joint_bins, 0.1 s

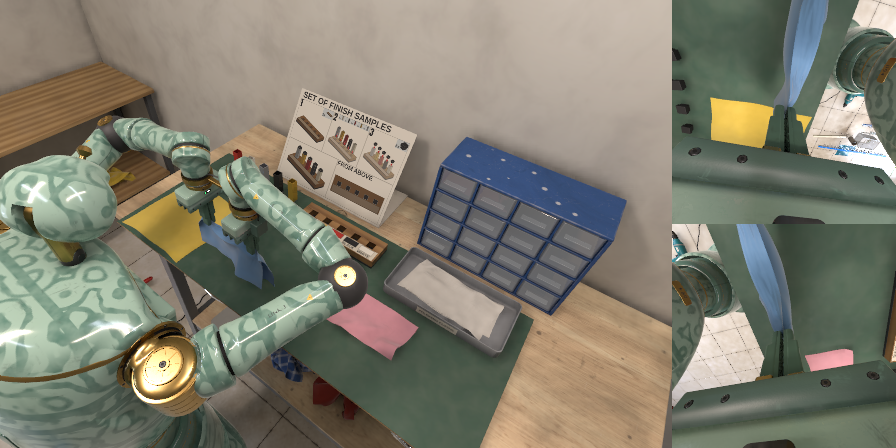R joints 107 27 -75 115 -124 131 133, 399 -81 162, 0 0 -100, 100 -1 0, 2. L joints 108 26 -77 115 -122 128 134, 399 75 158, 0 0 -100, -100 1 0, 3. Torso joints 273. Base. Camera 14 -582 884, 57 39 -72, 61 -79 5

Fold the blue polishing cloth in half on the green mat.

127 128 127 128 127 127 128 10 127 128 127 128 127 127 128 12 128 128 128 128
